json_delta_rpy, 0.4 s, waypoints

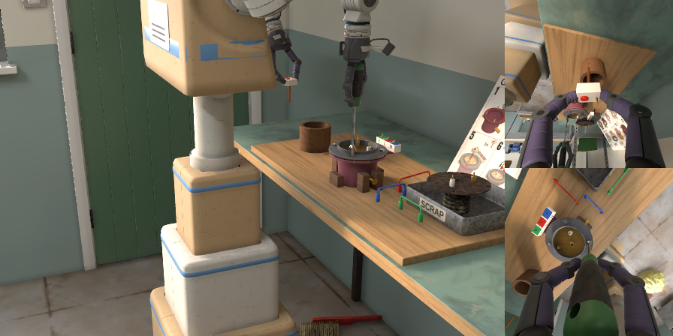R 302 -163 249, -1 1 -100, -78 -62 0, 22, tips 0 -18 145, 0 20 146. L 331 270 218, 13 -47 -88, 97 26 0, 31, tips 0 24 146, 0 -23 146. Base. Camera -442 -1405 591, 34 88 -34, 93 -37 -1

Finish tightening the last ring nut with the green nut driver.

{"right": {"position": {"x": 0.7, "y": 0.0, "z": 0.0}, "rotation": {"roll": -0.1, "pitch": 0.5, "yaw": -55.5}, "grip": 0.06, "thumb": {"thumb_x": 0.0, "thumb_y": 11.4, "thumb_z": -4.3}, "index": {"index_x": 0.0, "index_y": -17.9, "index_z": -6.5}}, "left": {"position": {"x": 0.0, "y": 0.2, "z": 0.3}, "rotation": {"roll": 0.1, "pitch": 0.0, "yaw": 0.0}, "grip": 0.12, "thumb": {"thumb_x": 0.0, "thumb_y": -11.8, "thumb_z": -3.8}, "index": {"index_x": 0.0, "index_y": 16.0, "index_z": -5.5}}, "base": {"forward": 0.0, "left": 0.1, "turn_left": 0.0}}
